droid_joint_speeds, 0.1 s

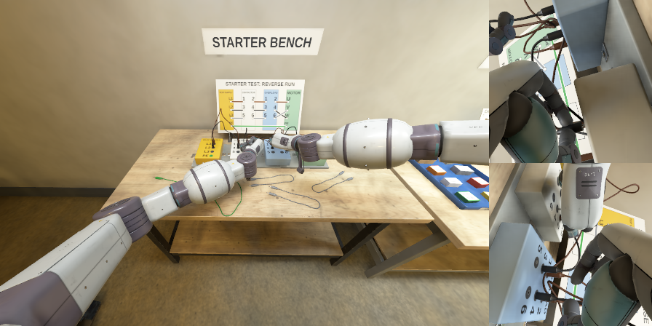R joints 113 47 -120 102 -1 -33 39, 860 -200 130, 77 -32 -55, 42 90 7, 12, tips 24 35 134, 26 81 136, 8 54 93. L joints 70 20 -70 85 -28 -51 11, 915 -10 94, 84 47 -25, -52 84 -15, 0, tips 24 -45 133, 27 -70 135, 9 -56 79. Torso joints 507. Base. Head 0 43. Camera 180 0 622, 73 0 -68, 0 -100 0

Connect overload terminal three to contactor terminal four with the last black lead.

[0.00, 0.00, 0.00, 0.00, 0.00, 0.00, 0.00, 0.90, 0.000, 0.000, 0.000, 0.000, 0.000, 0.000, 0.000, 0.000, 0.000, 0.00, 0.00, 0.00, 0.00, 0.00, 0.00, 0.00, 1.00, 0.000, 0.000, 0.000, 0.000, 0.000, 0.000, 0.000, 0.000, 0.000, 0.000, 0.000, 0.000, 0.00, 0.00, 0.00]
